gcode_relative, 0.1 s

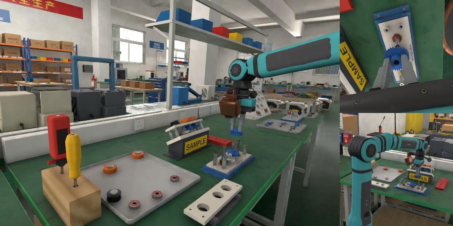R 535 -312 139, 0 1 -100, -94 34 0, 21. Camera 500 513 340, 36 -91 -19, -93 -37 4

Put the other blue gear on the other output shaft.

G91 G1 X-1.6 Y-1.5 Z-0.2 A0.0 B0.0 C0.0 S0.0
